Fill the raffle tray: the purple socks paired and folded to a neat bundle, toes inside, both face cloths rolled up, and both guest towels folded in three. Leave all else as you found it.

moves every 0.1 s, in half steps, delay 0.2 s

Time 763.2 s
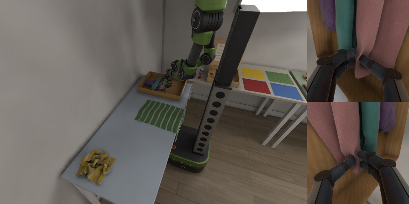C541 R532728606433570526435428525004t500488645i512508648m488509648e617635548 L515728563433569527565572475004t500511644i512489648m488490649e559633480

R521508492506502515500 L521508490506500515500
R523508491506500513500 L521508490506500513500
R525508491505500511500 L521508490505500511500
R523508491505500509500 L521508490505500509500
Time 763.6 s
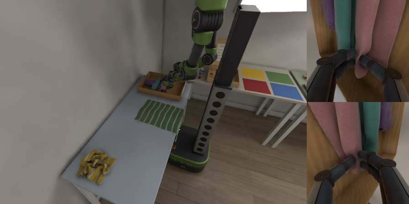C541 R535729605428563529442422524004t500488645i512508648m488509648e620635544 L518729562428563528559578477004t500511644i512489648m488490649e561633479

R519506492 L519506492503500508500
R515506492502500504500 L513504492
L509502495500500504500
hold
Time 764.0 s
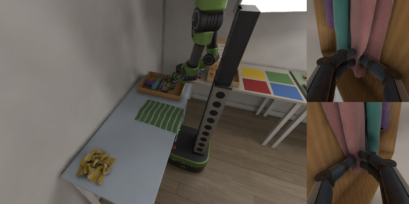C541 R538729604425559530445419522004t500488645i512508648m488509648e622634542 L521730561425559529555581479005t500511644i512489648m488490649e562633478

R504502498 L502500498
hold
hold
L498500500500500498500
R500500500498500498500 L494502501
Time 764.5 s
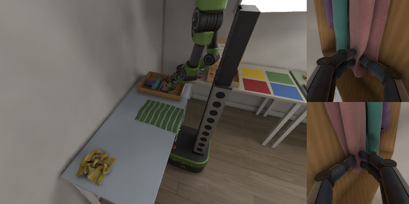C541 R539730604425558530446419521004t500488645i512509648m488509648e622634541 L521730560424558530554581479005t500511644i512489648m488490649e563633477

R494502503 L490502503
R489500505 L485502506
R483502506 L483502506
R479500508 L479500506
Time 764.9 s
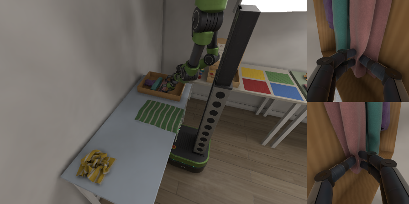C541 R538730604425559530446419522004t500488645i512509648m488509648e621634542 L520730561425559530555581479005t500511644i512489648m488490649e562633479

R477500509 L479500506
R477500509 L479500506
R481500506 L483500506
R485500506 L486500504
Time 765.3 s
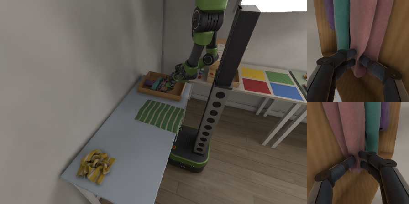C541 R535729605425559530445419522004t500488645i512508648m488509648e620635544 L517730562425559530555581478005t500511644i512489648m488490649e561633481

hold
hold
hold
hold
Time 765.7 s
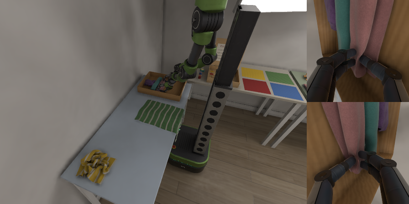C541 R533729606425559530445419522004t500488645i512508648m488509648e619635545 L515730563425559530555581478005t500511644i512489648m488490649e560632482

R496500500500500496500t500508497i500491496m500492496 L498496500500500496500t500494498i500508496m500510495
R494500503499500492500t500498499i500502498m500502498 L496492500497502492500t500503500i500499498m500499497
R492498503496500486500t500488500i500514499m500513499 L496492500494500487500t500513501i500488499m500487498
R494496501492500481500t500485500i500518499m500516499 L496494498492500483500t500516501i500485499m500484498
R496496500489500475500t500484500i500517499m500516499 L498494500491500475500t500515501i500486500m500485499
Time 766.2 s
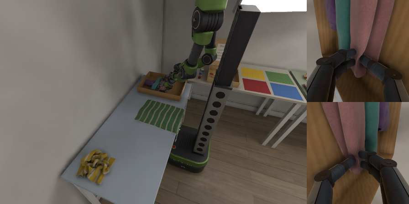C541 R532730607426561529443421522008t500487645i512510647m488512647e618635546 L515729563427561529557579477009t500514644i512487647m488488647e560632481

R500496498486500467500t500486501i500509500m500509500 L500496498488500467500t500513501i500493500m500492500
R502498498486500461500t500488501i500503500m500503500 L504496498486500461500t500512501
R504498496483500458500t500489502 L504498498483500458500t500511501
R506498495483500456500t500490502m500499500 L506498497483500456500t500510501
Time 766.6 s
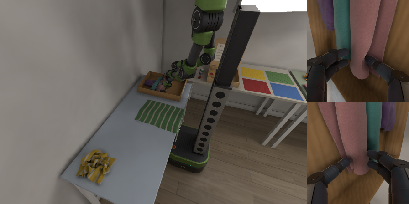C541 R532729607436573525432432527035t500475644i512527646m488528646e614636551 L514729563437573525568568473035t500525644i512473647m488473646e557632483

R507498495483500454500t500494502 L506498497483500456500t500508502
R508496497483500456500t500502500i500497499m500497499 L506496495483500458500
R506492497483500458500t500508499i500494499m500495499 L506492497483500460500
R506488497486500463500t500510498i500493499m500493499 L507488495486500463500t500503501
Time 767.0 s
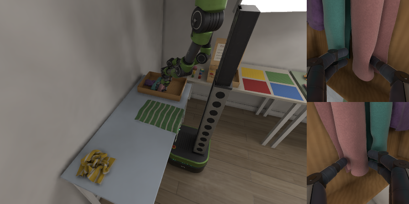C541 R533729606457589517418454533040t500471645i512527646m488527647e605636557 L515729563458589517583546467041t500531645i512473647m488473646e551628490

R504482496488500469500 L508484497488500469500t500500501
R506478495491500477500t500503500 L507478495492500479500t500495499
R507472495t500500501 L507472495494500487500t500494499
R509462495 L509462493t500495499
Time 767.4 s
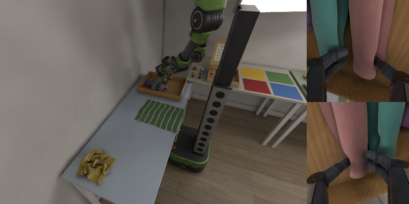C541 R534727606476597509410474536024t500480643i512521645m488521646e598636562 L517727562477597509590525464044t500534647i512473647m488473646e545624496

R511452493t500499501i500500501m500500501 L511452493
R513442492500500502500 L513442492500500502500
R513436492503500506500t500494501i500505501m500505501 L513436494503500508500
R513434492506500513500t500493500i500506500m500507500 L513434492506500513500
